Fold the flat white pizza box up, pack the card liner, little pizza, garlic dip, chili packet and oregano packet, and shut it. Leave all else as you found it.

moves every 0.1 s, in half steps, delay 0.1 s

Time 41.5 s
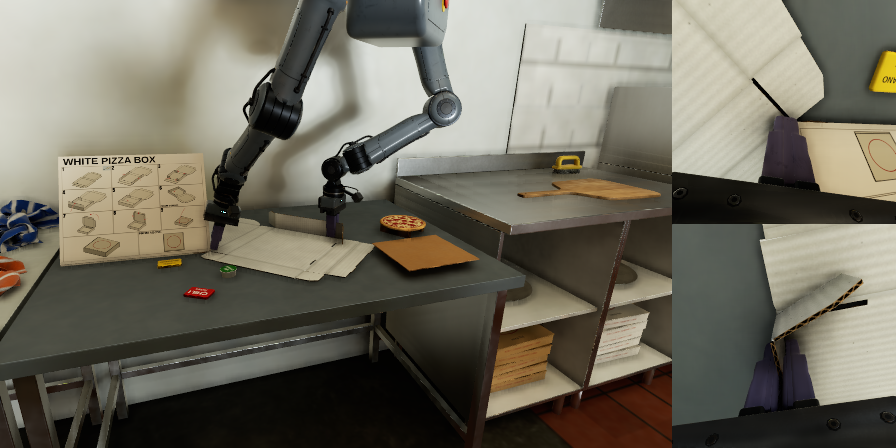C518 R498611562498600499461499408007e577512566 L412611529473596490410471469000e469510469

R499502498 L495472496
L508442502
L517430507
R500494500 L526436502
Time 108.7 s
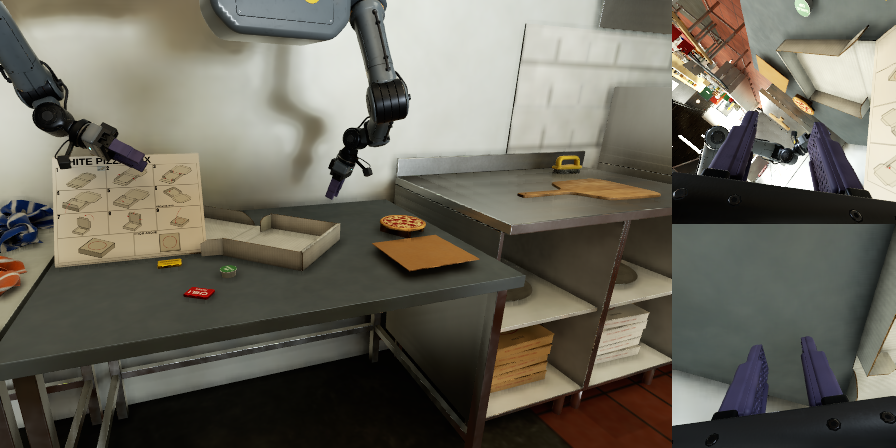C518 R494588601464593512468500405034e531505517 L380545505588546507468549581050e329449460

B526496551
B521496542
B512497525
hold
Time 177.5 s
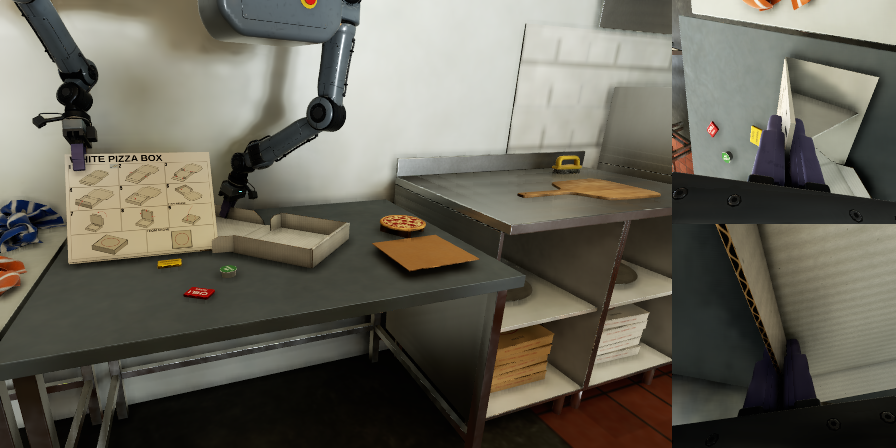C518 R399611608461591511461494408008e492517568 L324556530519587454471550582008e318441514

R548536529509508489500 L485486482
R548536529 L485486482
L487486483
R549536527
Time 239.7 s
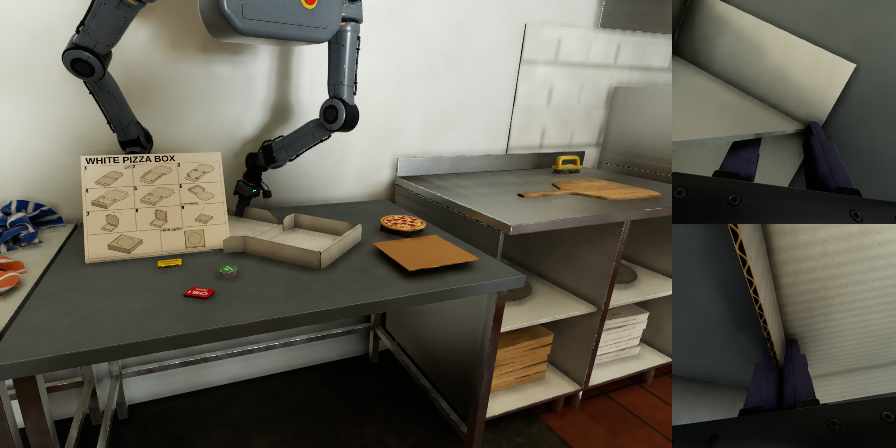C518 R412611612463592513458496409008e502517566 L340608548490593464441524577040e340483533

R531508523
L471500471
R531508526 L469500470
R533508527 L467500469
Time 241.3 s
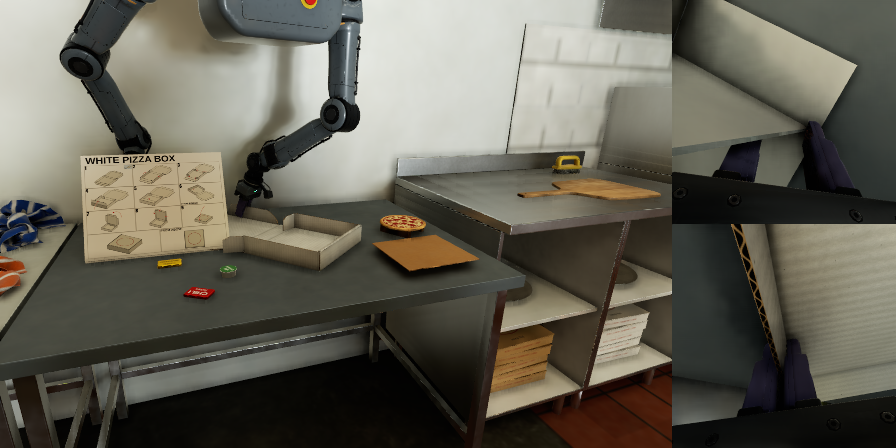C518 R413611612462592513458495409009e503517565 L340608548491593465441524577040e340482532

R532508528508506491500
L464500462
L464500462
L462500461
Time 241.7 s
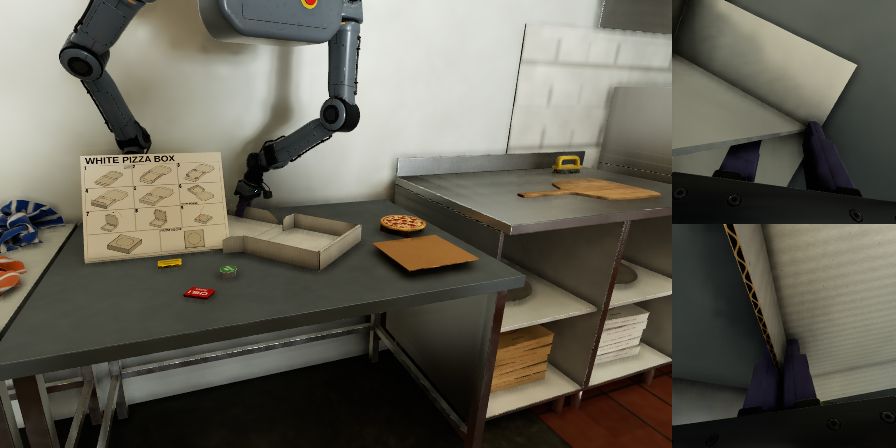C518 R413611612462591513457495410008e502517565 L340608548491593465441523577040e339482531

hold
R534508529509502489500 L463500460
L463500460
L462500459
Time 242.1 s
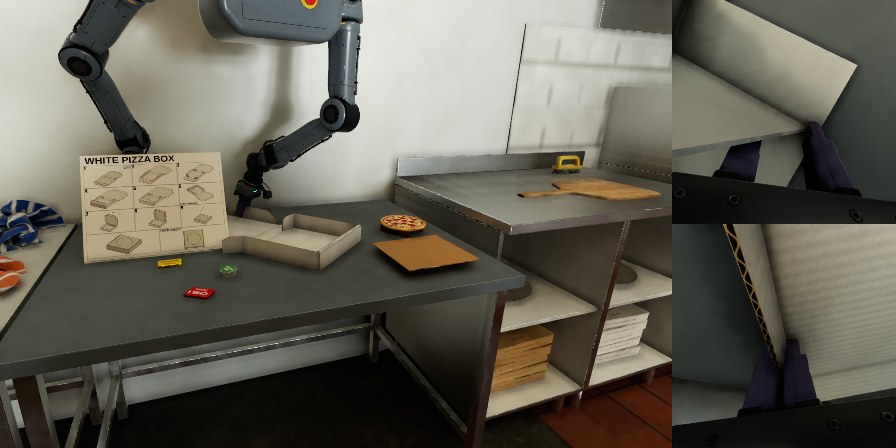C518 R412611612462591513457495410008e502517565 L340608547491593465441523577040e339482531

hold
L462500459
L460500458
hold
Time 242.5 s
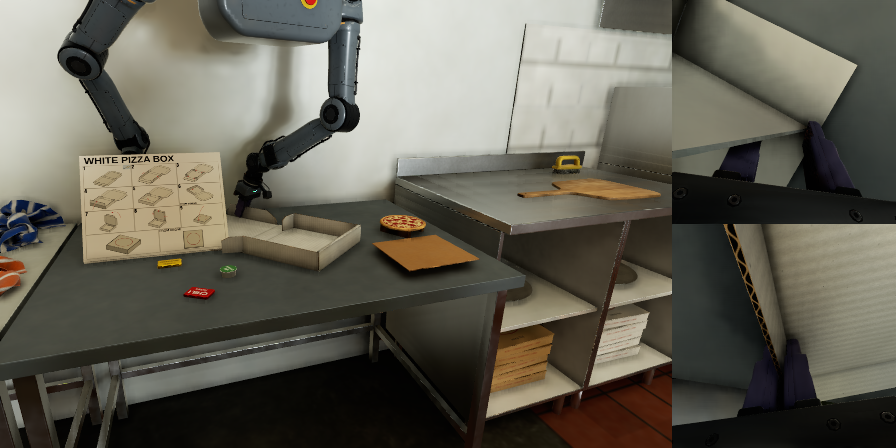C518 R412611611462591513457494410008e502517565 L339608547492593465441523577040e339482531

L460500458
L460500458
L458500457
hold
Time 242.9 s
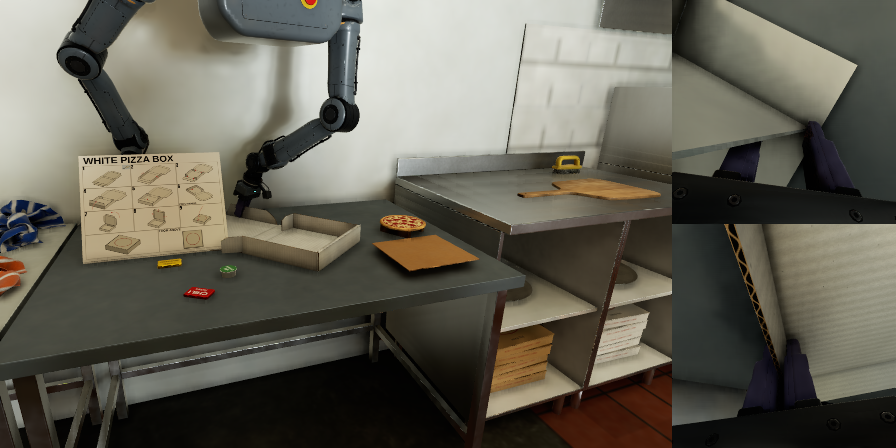C518 R412611611461591513457494410009e502517565 L339608547492593465441523577040e339482530

hold
hold
hold
hold
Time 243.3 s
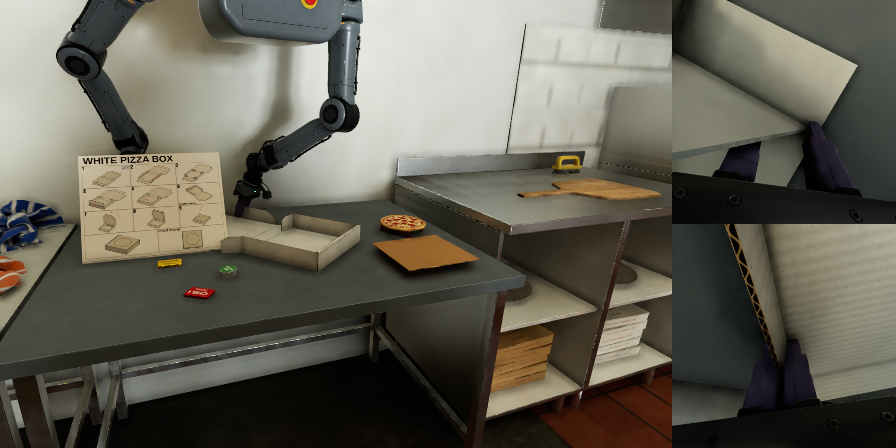C518 R412611611461591512457494410009e502517565 L339608547492593465441523577040e338482530

hold
hold
hold
hold
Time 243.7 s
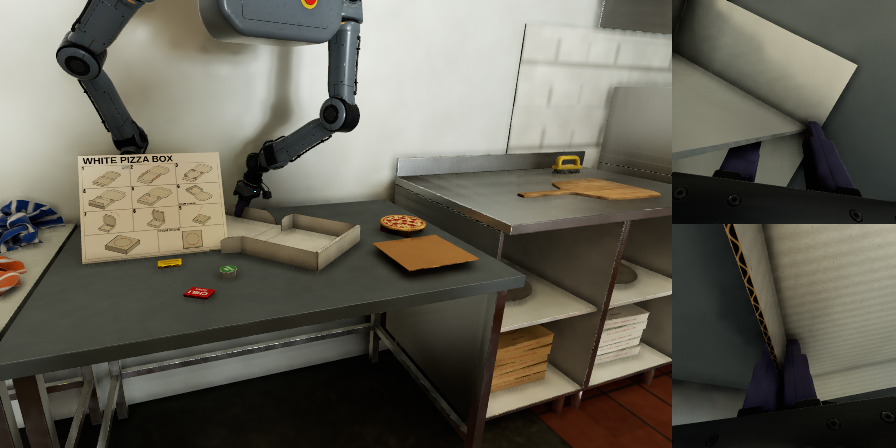C518 R412611611461591513457494410009e502517564 L339608547492593465441523577040e338482530

hold
hold
hold
hold
hold
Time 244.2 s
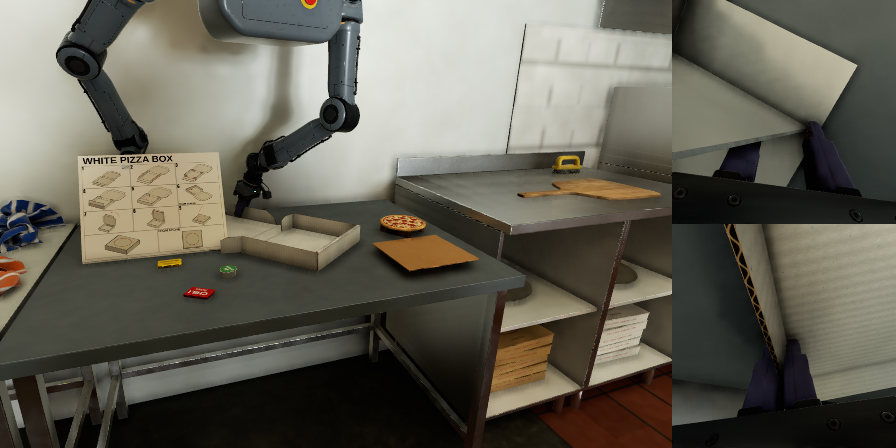C518 R412611611461591513457494410009e502517564 L339608547492593465441523577040e338482530

hold
hold
hold
hold
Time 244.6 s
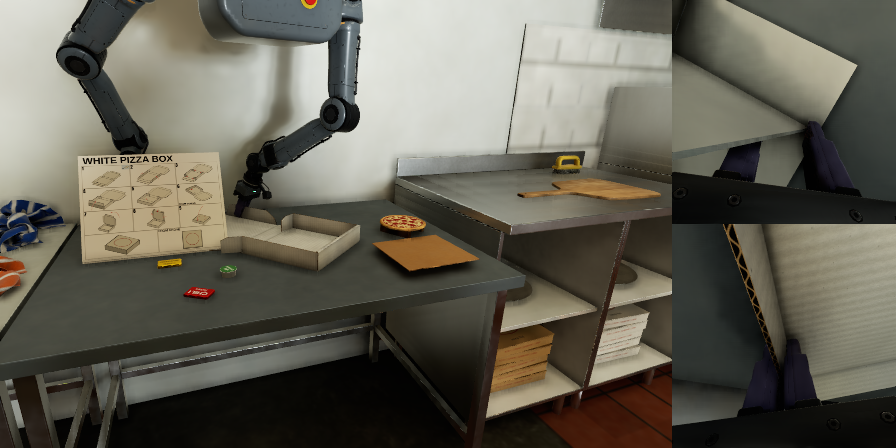C518 R412611611461591513457494410009e502517564 L339608547492593465441523577040e338482530

hold
hold
hold
hold
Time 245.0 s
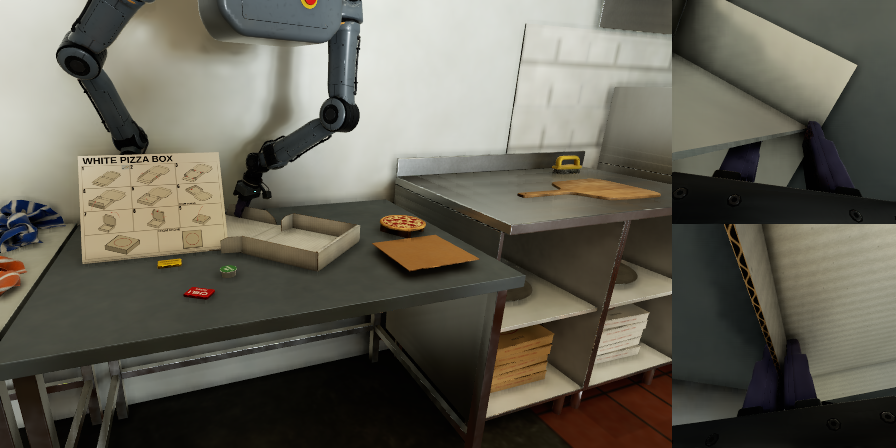C518 R412611611461591512457494410009e502517565 L339608547492593465441523577040e338482530

hold
hold
hold
hold
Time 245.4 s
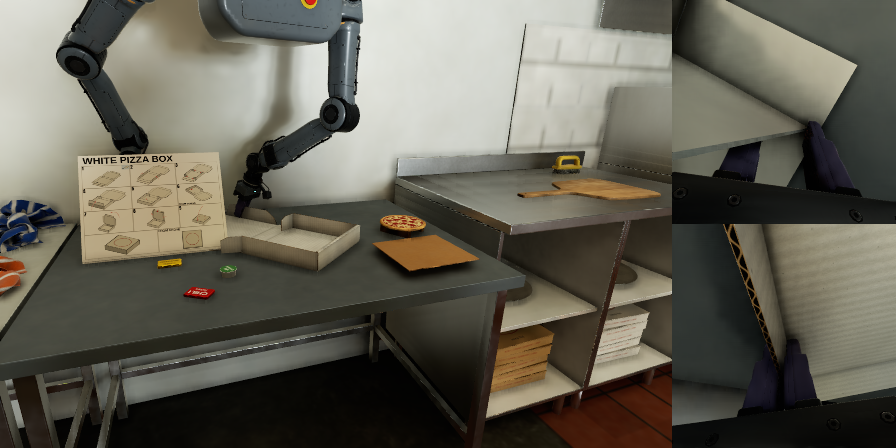C518 R412611611461591512457494410009e502517564 L339608547492593465441523577040e338482530

hold
hold
hold
hold
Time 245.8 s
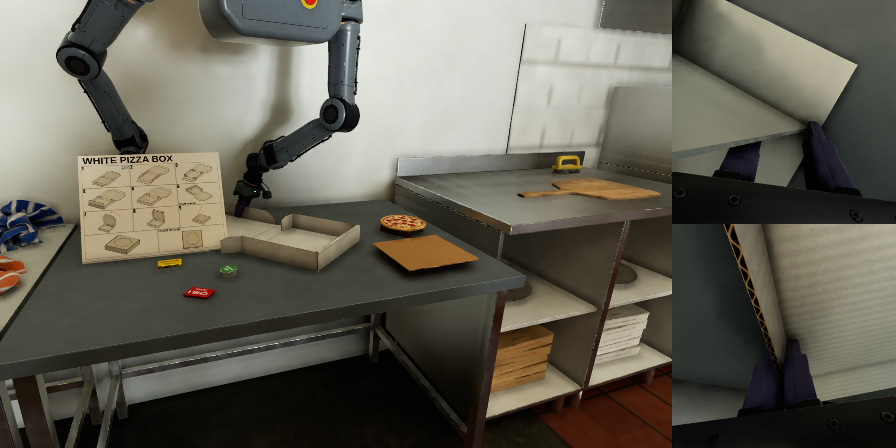C518 R412611611461591513457494410009e502517565 L339608547492593465441523577040e338482530

hold
hold
hold
hold
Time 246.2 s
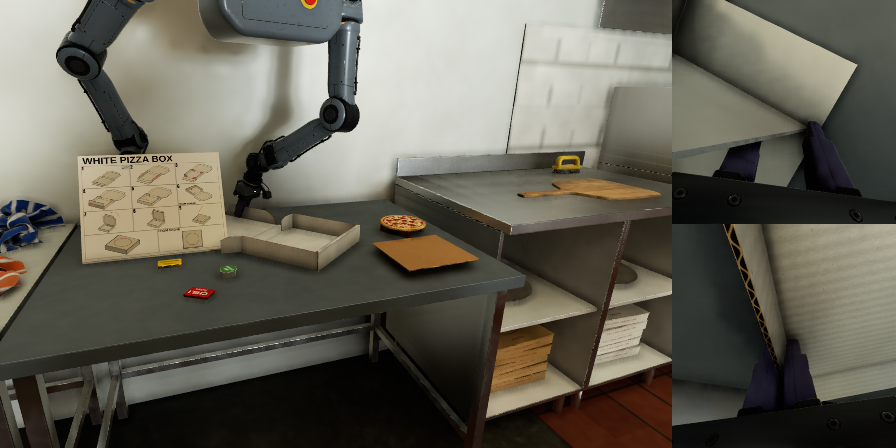C518 R412611611461591513457494410008e502517565 L339608547492593465441523577040e338482530

hold
hold
hold
hold
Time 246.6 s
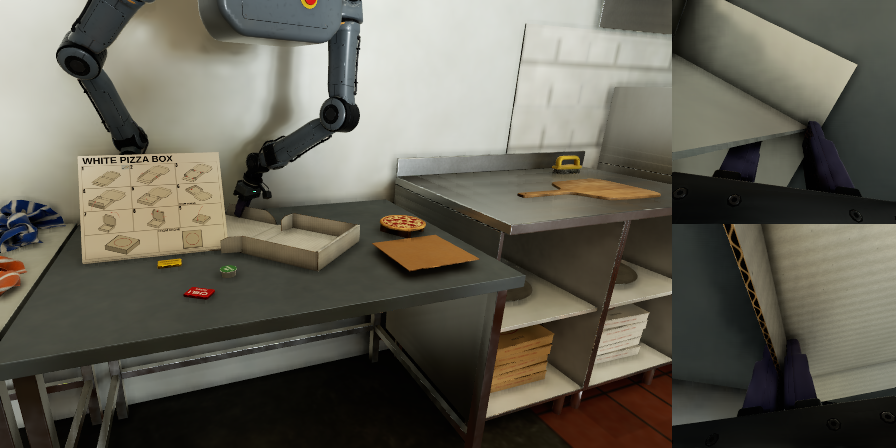C518 R412611611461591513457494410009e502517565 L339608547492593465441523577040e338482530

hold
hold
hold
hold
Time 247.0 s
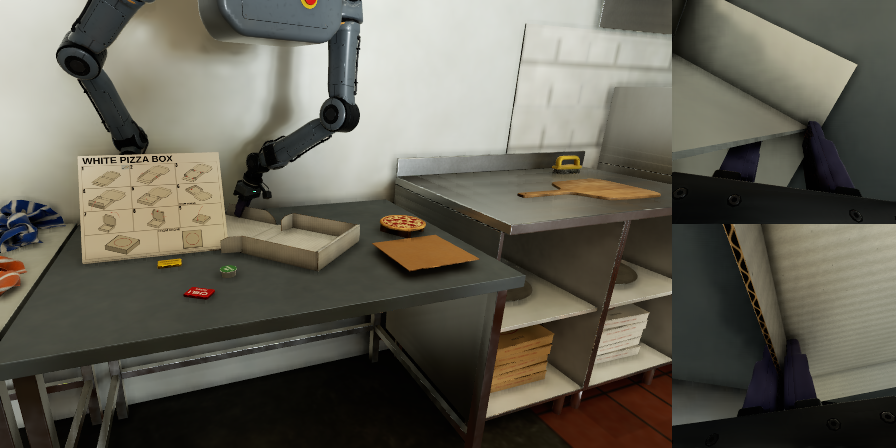C518 R412611611461591512457494410008e502517564 L339608547492593465441523577040e338482530

hold
hold
hold
hold
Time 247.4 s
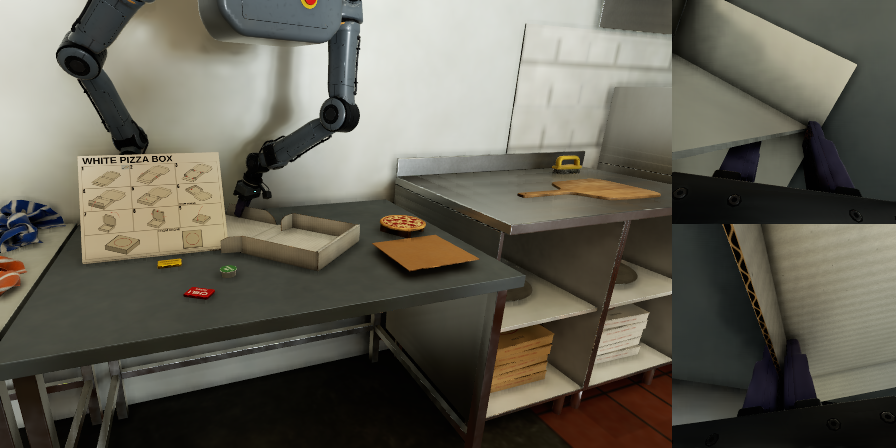C518 R412611611461591512457494410008e502517565 L339608546492593465441523577040e338482530

hold
hold
hold
hold
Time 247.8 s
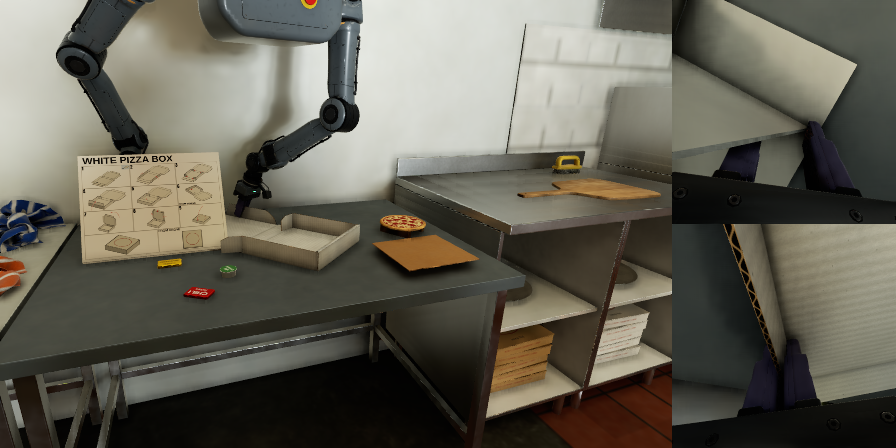C518 R412611611462592512457494410008e502517565 L339608547492593465441523577040e338482530

hold
hold
hold
hold
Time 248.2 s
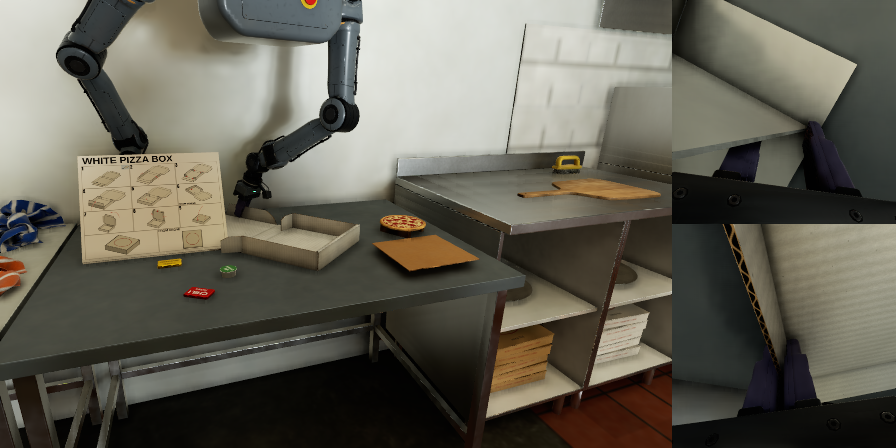C518 R412611611462592512457494410008e502517565 L339608546492593465441523577040e338482530

hold
hold
hold
hold
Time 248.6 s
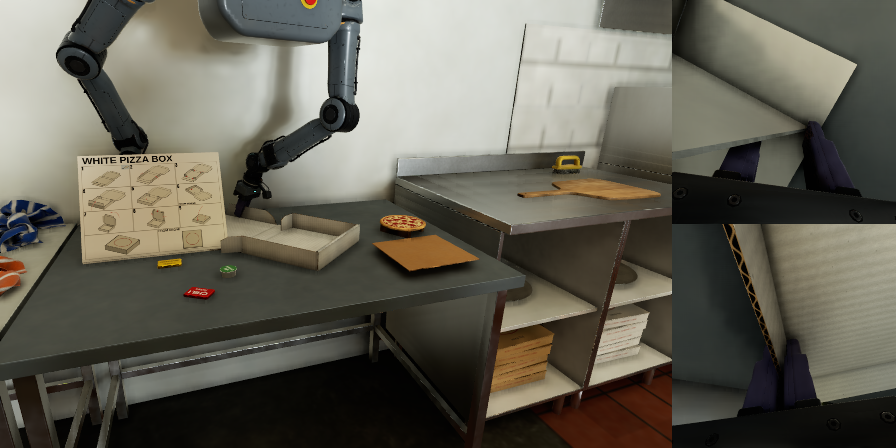C518 R412611611462591512457494410008e502517565 L339608546492593465441523577040e338482530

hold
R540508535 L462500459
hold
R540508538 L460500458
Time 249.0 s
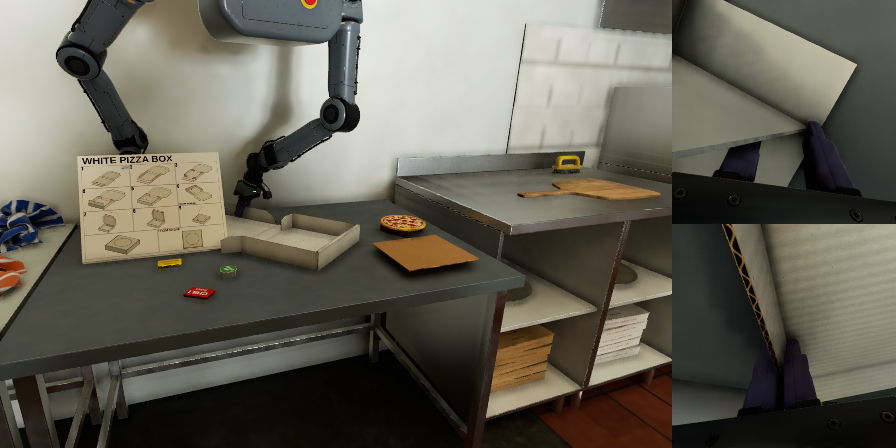C518 R412611611461591513457494410008e502517564 L339608546492593465441523577040e338482530

hold
L458500457
R541508541
hold
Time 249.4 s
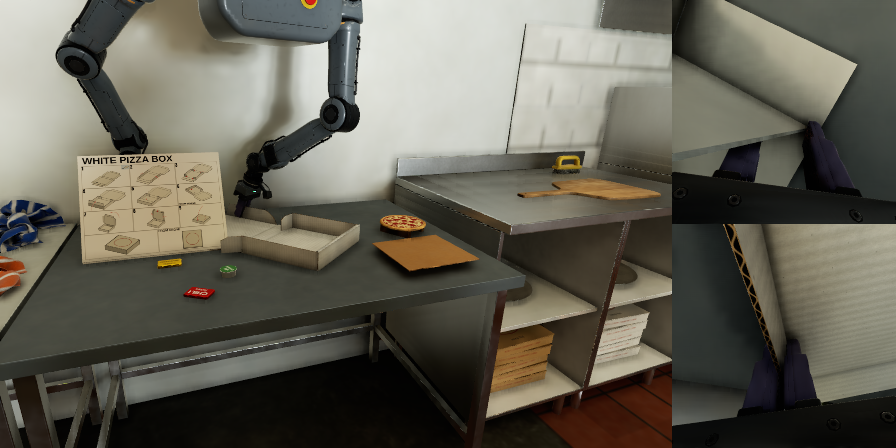C518 R412611611461591512457494410009e502517565 L339608546492594465441523577040e338482530

hold
hold
R542508539
L458502454
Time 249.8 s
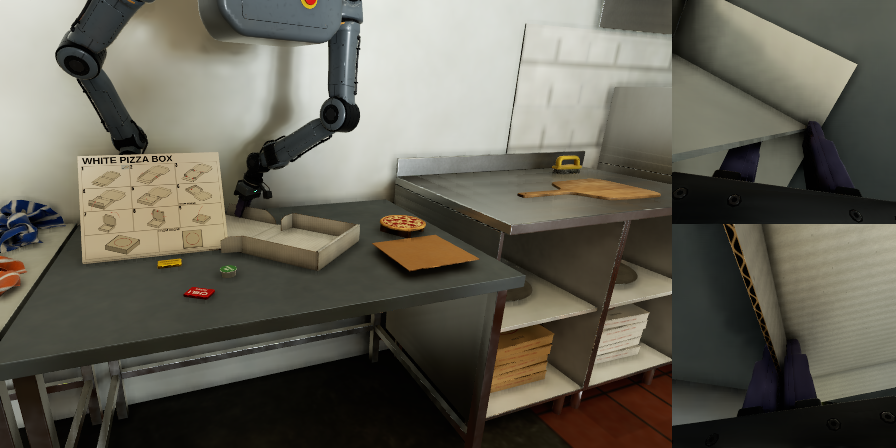C518 R412611611461591512457493410009e502517565 L339608547492594466440523577040e338482530

hold
hold
hold
hold
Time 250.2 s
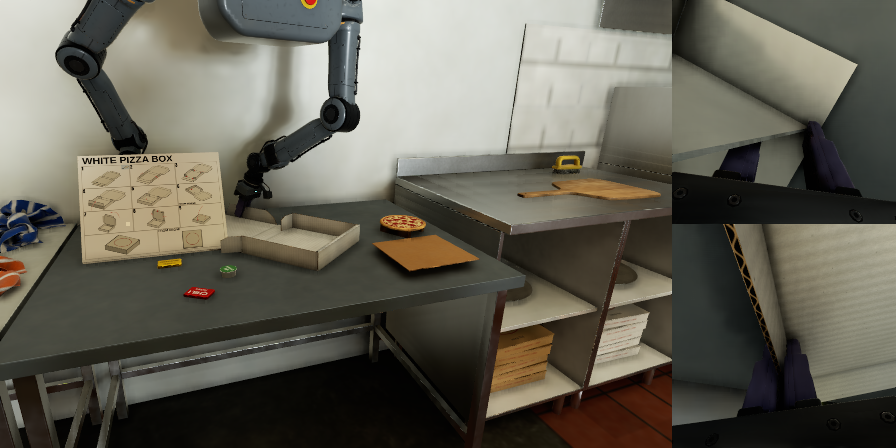C518 R412611611461591512457493410009e502517564 L339608546492594466440523577040e338482530

hold
hold
hold
hold
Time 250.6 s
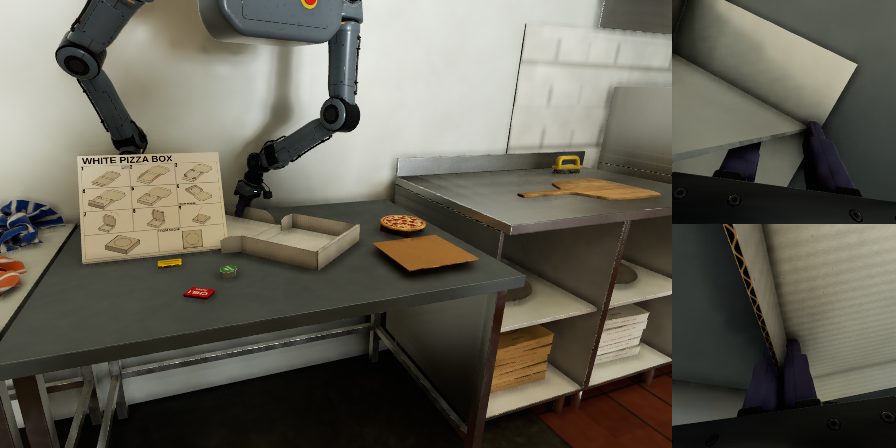C518 R412611611460591512457493410009e502517564 L339608546492594465440523577040e338482530

hold
hold
hold
hold
hold
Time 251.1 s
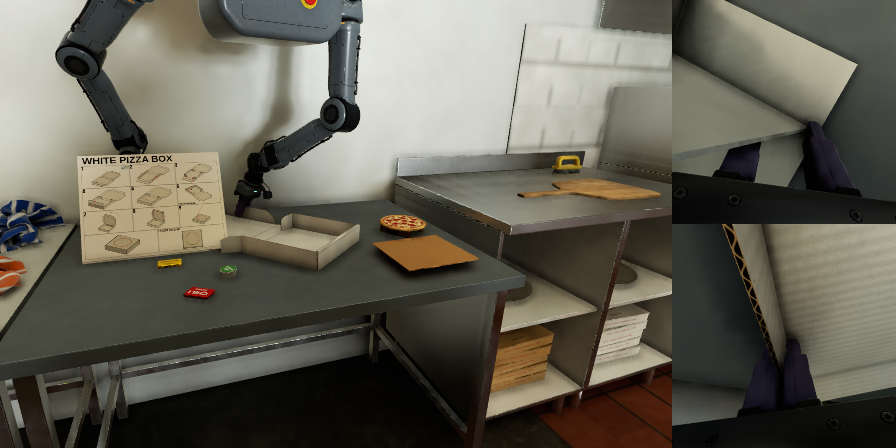C518 R412611611460591512457493410009e503517564 L339608546492594465440523577040e338482530

hold
hold
hold
hold
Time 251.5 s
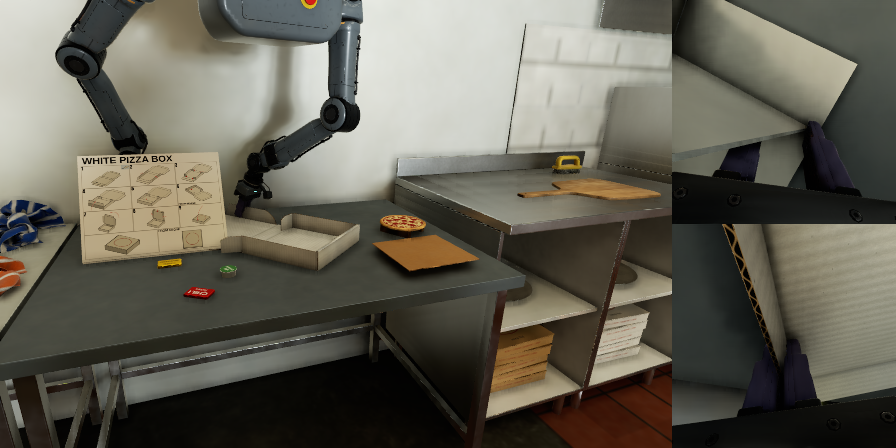C518 R412611611460591512457493410009e503517564 L339608546492594465440523577040e338482530

hold
hold
hold
hold
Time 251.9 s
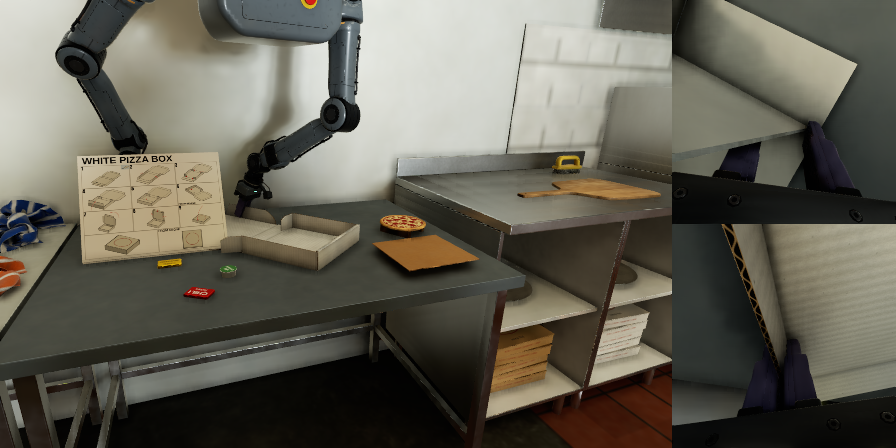C518 R412611611460591512457493410009e503517564 L339608546492594465440523577040e338482530

hold
hold
hold
hold
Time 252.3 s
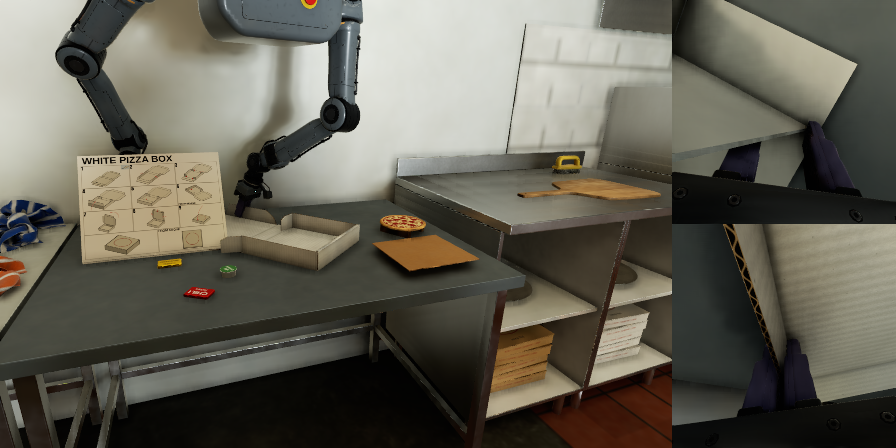C518 R412611611461591512457493410009e502517564 L339608546492593465440523577040e338482530

hold
hold
hold
hold
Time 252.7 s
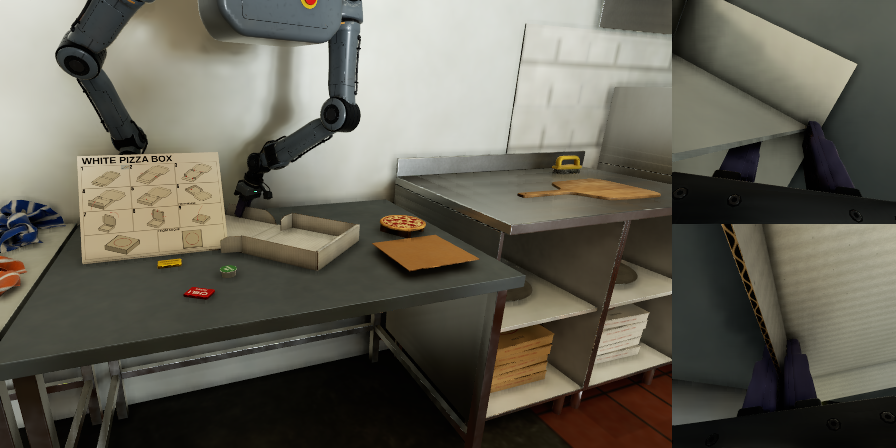C518 R412611611460591512457493410009e503517564 L338608546492593465440523577040e338482530

hold
hold
hold
hold
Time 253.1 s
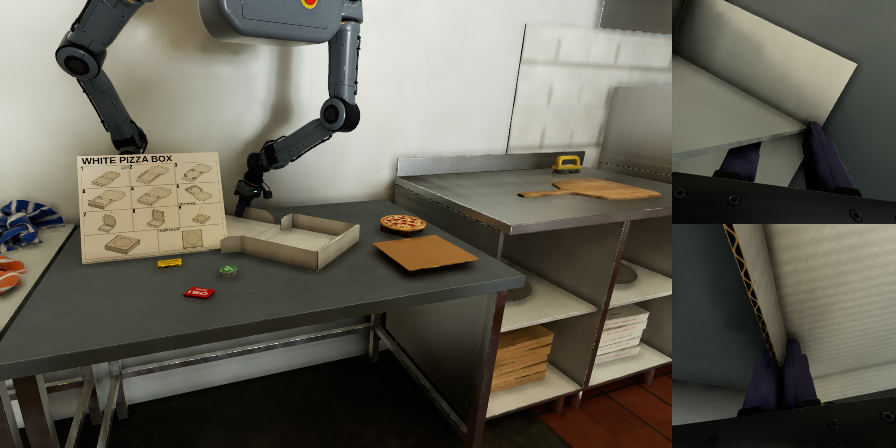C518 R412611611461591512457493410009e503517564 L338608546492593465440523577040e338482530

hold
hold
hold
hold
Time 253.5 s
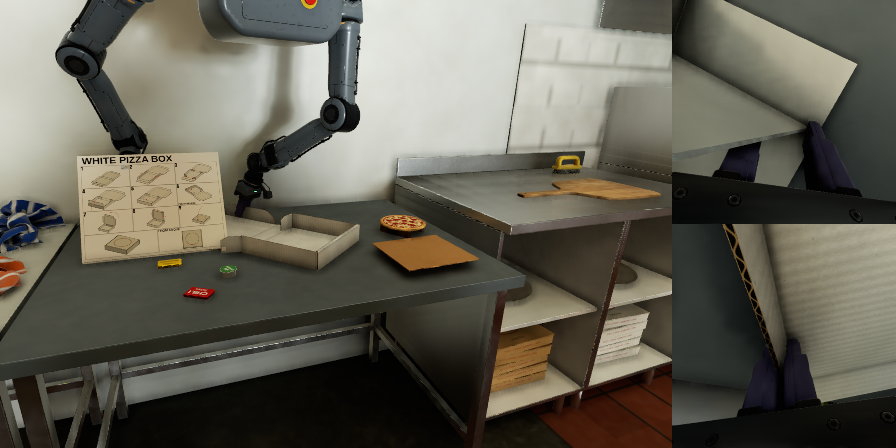C518 R412611611461591512457493410009e502517564 L338608546492593465440523577040e338482530

hold
hold
hold
hold
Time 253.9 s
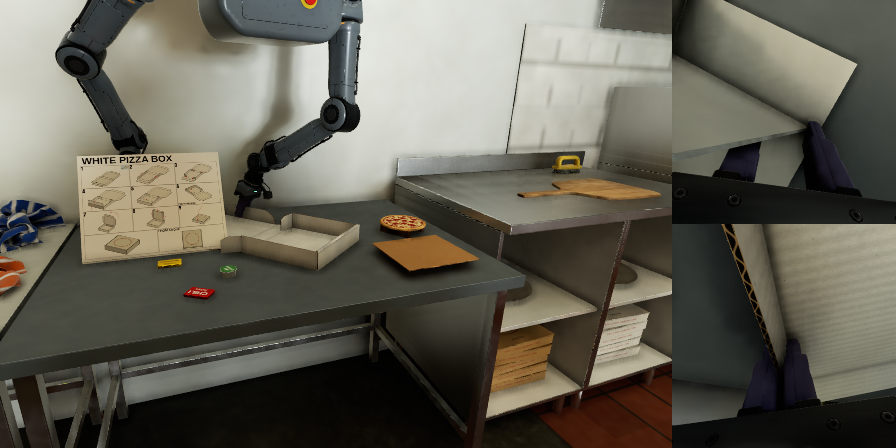C518 R412611611460591512457493410009e503517564 L338608546492593465440523577040e338482530

hold
hold
hold
hold
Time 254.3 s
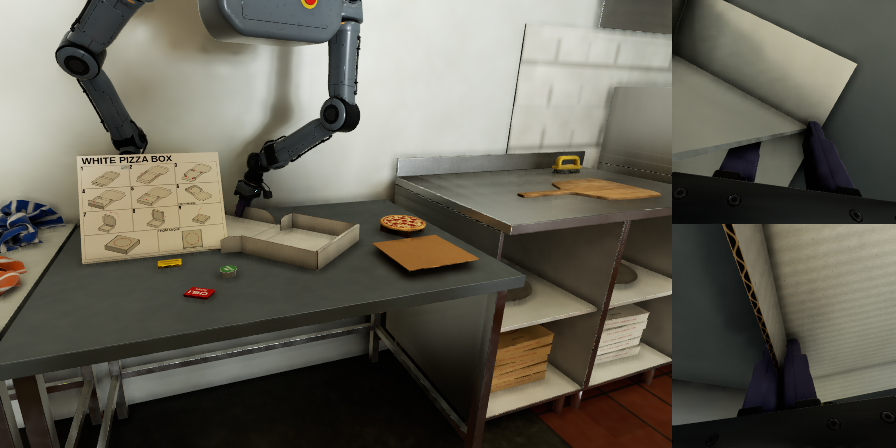C518 R412611611461591512457494410009e503517564 L338608546492593465440523577040e338482530

hold
hold
hold
hold
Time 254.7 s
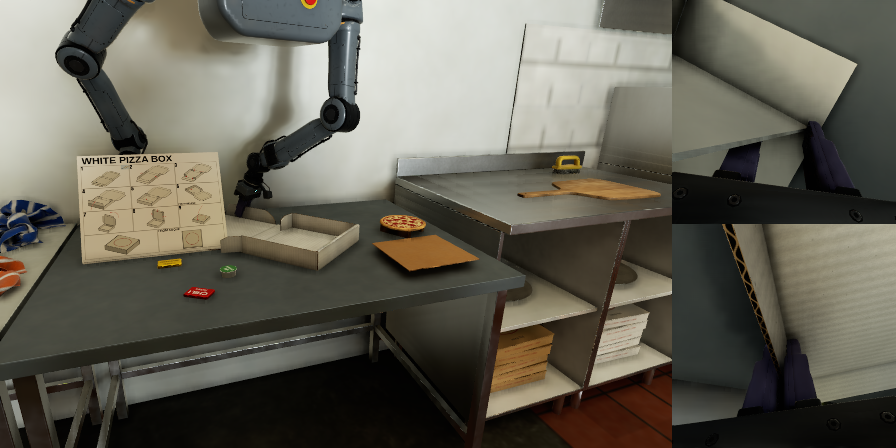C518 R412611611461591512457494410009e502517565 L338608546492593465440523577040e338482530

hold
hold
hold
hold
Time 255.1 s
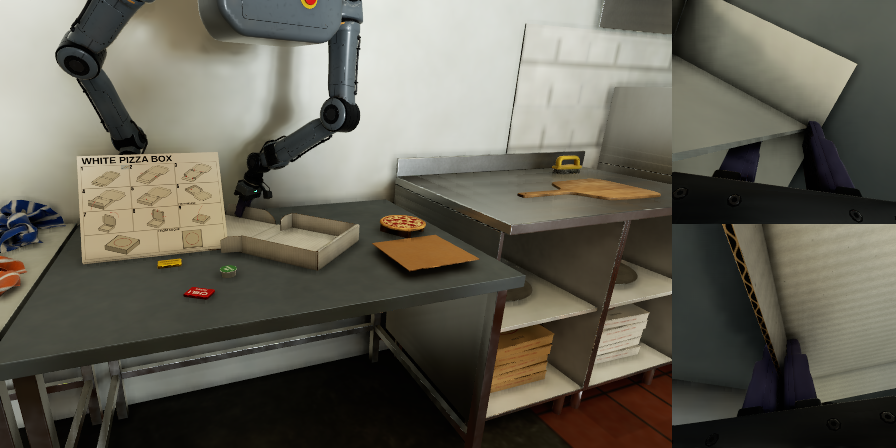C518 R412611611461591512457494410009e503517565 L338608546492593465440523577040e338482530

hold
hold
hold
hold
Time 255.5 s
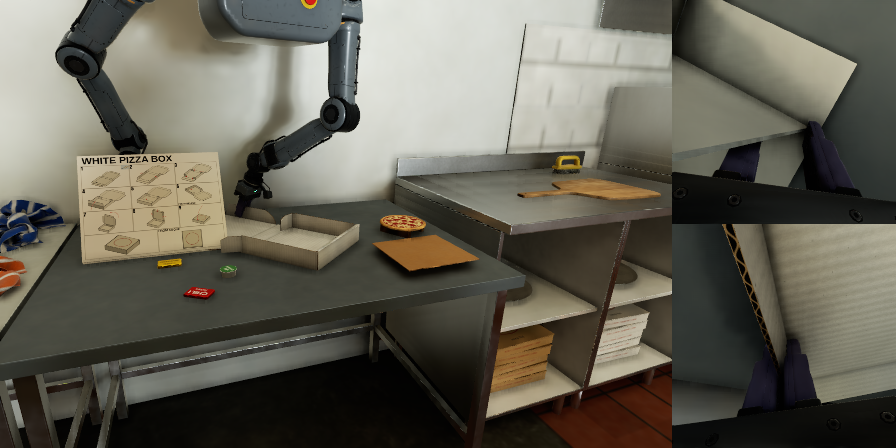C518 R412611611461591512457494410009e502517565 L338608546492593465440523577040e338482530

hold
hold
hold
hold
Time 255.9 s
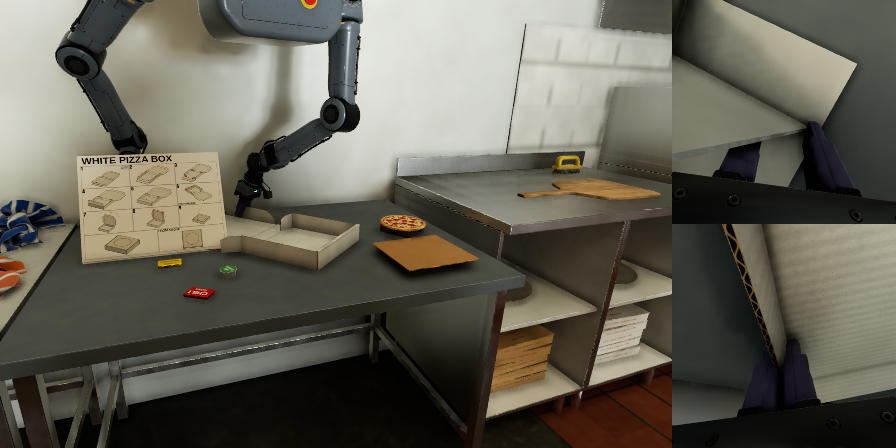C518 R412611611461591512457494410009e502517565 L338608546492593465440523577040e338482530

hold
hold
hold
hold
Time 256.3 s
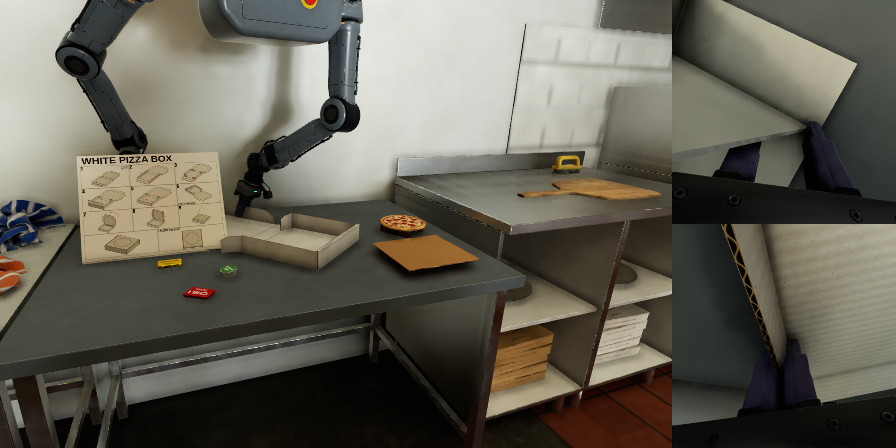C518 R413611611461591512457494410009e503517564 L338608546492593465440523577040e338482530

R541508536 L459500455
hold
R541508533 L458502454
hold
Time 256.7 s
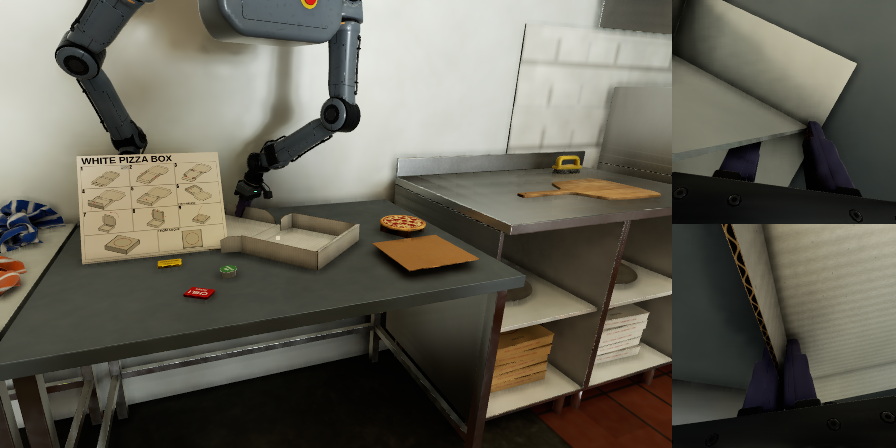C518 R413611611461591512457494410009e503517564 L338608546492593465441523577040e338481530

R540508535 L458502454
L458500454
R541508536
R542508534 L458502454
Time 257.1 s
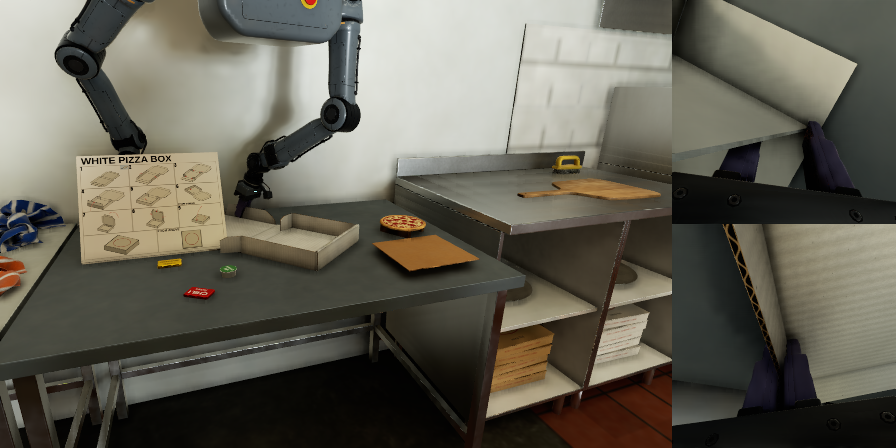C518 R413611611461591512457494410009e503517564 L338608546492593465441523577040e338481529

L456502453
hold
hold
L456502453
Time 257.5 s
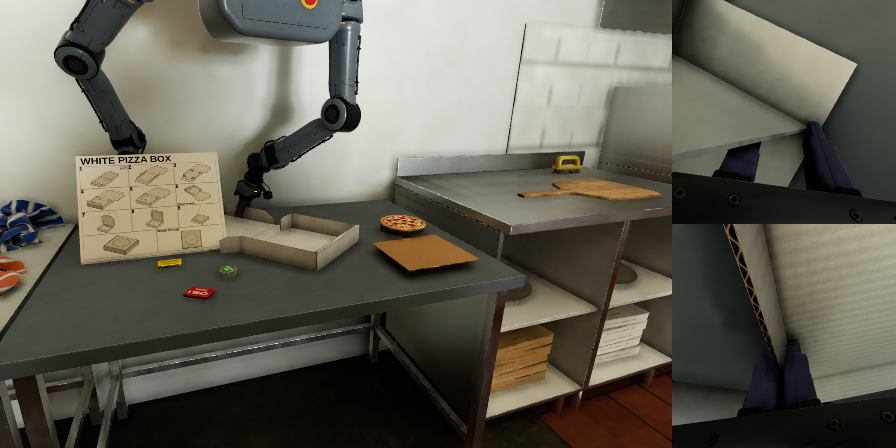C518 R413611610461591512457494410009e503517564 L338608545492594465441524577040e338481529

hold
hold
L456502453
hold
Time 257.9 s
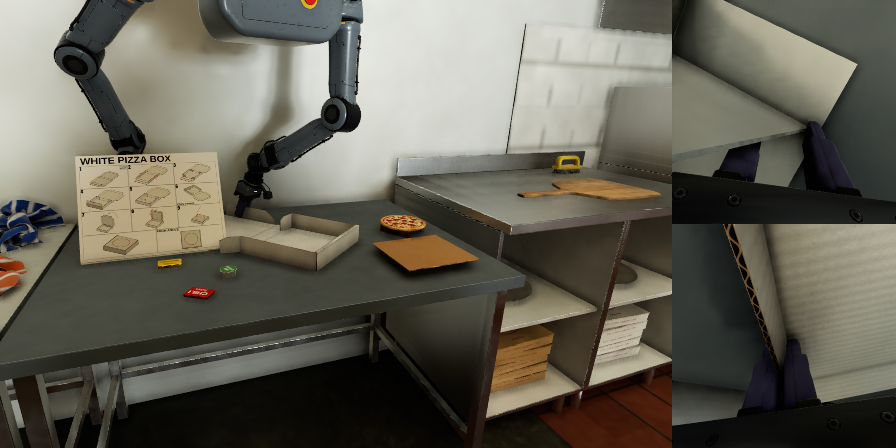C518 R413611610460591512457493410009e503517564 L338608545492594465441524577040e338481529

hold
hold
hold
hold
